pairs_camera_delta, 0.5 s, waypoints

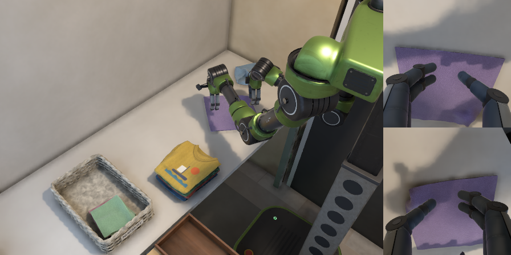R 294 -137 1752, 0 73 69, 13 68 -72, 36, tips 0 -27 146, 12 26 147, -12 26 147. L 103 -112 1740, 0 73 69, -12 -68 72, 36, tips 0 27 146, 12 -26 147, -12 -26 147. Base. Camera 2050, 1 -70 -72

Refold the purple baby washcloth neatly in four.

R: position x=-2 y=+40 z=+36 rotation rx=+1.0 ry=-0.1 rz=+0.2 grip=-1 thumb thumb_x=+0 thumb_y=+0 thumb_z=+0 index index_x=+0 index_y=+0 index_z=+0 middle middle_x=+0 middle_y=+0 middle_z=+0 | L: position x=-2 y=+30 z=+32 rotation rx=+1.4 ry=+0.1 rz=+0.0 grip=-1 thumb thumb_x=+0 thumb_y=+0 thumb_z=+0 index index_x=+0 index_y=+0 index_z=+0 middle middle_x=+0 middle_y=+0 middle_z=+0 | base forward=+0 left=+0 turn_left=+0.0
